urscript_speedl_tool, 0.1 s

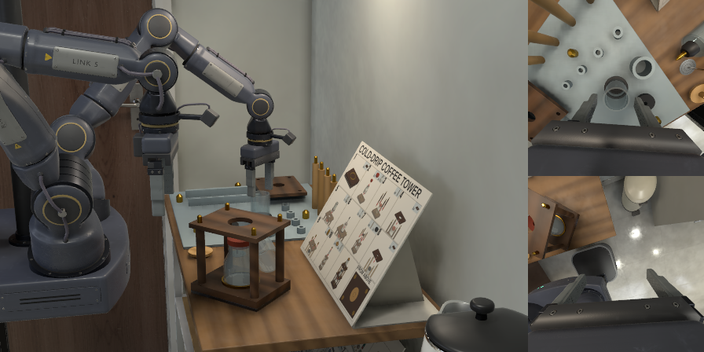R -178 418 1286, 0 100 0, -1 0 -100, 110. L -14 605 1930, 0 100 0, -58 0 -81, 67. Base. Camera 712, 0 28 96, 100 1 0

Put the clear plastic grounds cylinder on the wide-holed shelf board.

speedl(in_tool([0.000, 0.000, 0.000, 0.00, 0.00, 0.00]), a=5) # right
rq_move(0) # right
speedl(in_tool([0.000, 0.001, 0.089, 0.00, 0.00, 0.00]), a=5) # left
rq_move(100) # left
set_base([0.000, 0.000, 0.00])
